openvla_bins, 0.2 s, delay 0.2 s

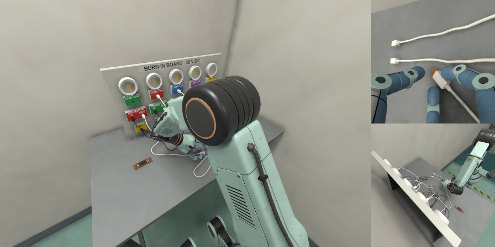R 85 141 644, 75 43 49, -64 65 41, 27, tips 0 -22 147, 19 11 146, -19 11 147. Base. Head -31 39. Camera 1344, 0 -78 -63

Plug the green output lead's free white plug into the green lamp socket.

128 131 130 128 128 128 30 128 132 127 125 126 127 132 126 127 128 128 128 128 128
